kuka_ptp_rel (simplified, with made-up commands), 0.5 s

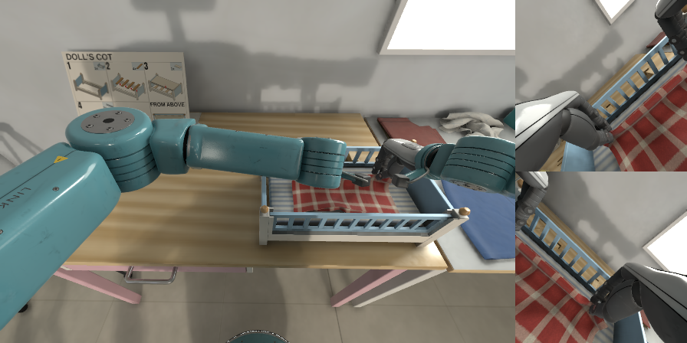R joints 86 75 -88 127 37 -59 68, 515 -310 907, 18 0 -98, 98 -1 18, 0, tips 15 35 125, 22 49 125, 2 49 126. L joints 94 -5 -95 91 36 -91 97, 518 -108 908, 18 0 -98, -98 1 -18, 0, tips 16 -36 125, 22 -49 125, 4 -45 123. Torso joints 245. Base. Head 0 49. Camera 172 0 1297, 66 0 -75, 0 -100 0

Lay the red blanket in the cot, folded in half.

R: PTP_REL {A1 0.03, A2 -2.66, A3 -4.20, A4 -4.02, A5 -5.04, A6 3.44, A7 3.22}
L: PTP_REL {A1 -4.98, A2 0.02, A3 1.05, A4 -3.63, A5 -6.12, A6 1.91, A7 -2.94}
